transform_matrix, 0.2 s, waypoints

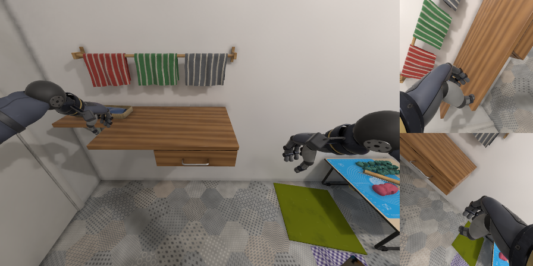R 472 -287 891, 7 1 -100, 99 16 7, 27, tips 15 25 124, 21 68 125, 4 67 126, -12 68 121, -28 70 109. L 642 387 916, 22 25 -94, -92 37 -11, 35, tips 15 -22 124, 21 -71 126, 4 -72 125, -12 -72 122, -27 -74 109. Base. Head 0 33. Camera 139 0 1217, 84 0 -54, 0 -100 0
right matrix: -0.156 0.986 0.067 0.472 0.988 0.155 0.009 -0.287 -0.001 0.068 -0.998 0.891; gripper: 0.027; thumb: 0.015 0.025 0.124; index: 0.021 0.068 0.125; middle: 0.004 0.067 0.126; ring: -0.012 0.068 0.121; little: -0.028 0.070 0.109
left matrix: -0.318 -0.923 0.218 0.642 -0.895 0.368 0.252 0.387 -0.313 -0.115 -0.943 0.916; gripper: 0.035; thumb: 0.015 -0.022 0.124; index: 0.021 -0.071 0.126; middle: 0.004 -0.072 0.125; ring: -0.012 -0.072 0.122; little: -0.027 -0.074 0.109
base: 0.000 0.000 0.000
head: 0.001 0.575

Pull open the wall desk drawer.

right matrix: -0.146 0.985 0.094 0.481 0.989 0.145 0.014 -0.267 0.000 0.095 -0.996 0.887; gripper: 0.025; thumb: 0.015 0.027 0.124; index: 0.021 0.067 0.125; middle: 0.004 0.067 0.125
left matrix: -0.412 -0.874 0.258 0.642 -0.811 0.481 0.333 0.381 -0.415 -0.072 -0.907 0.919; gripper: 0.034; middle: 0.004 -0.071 0.125
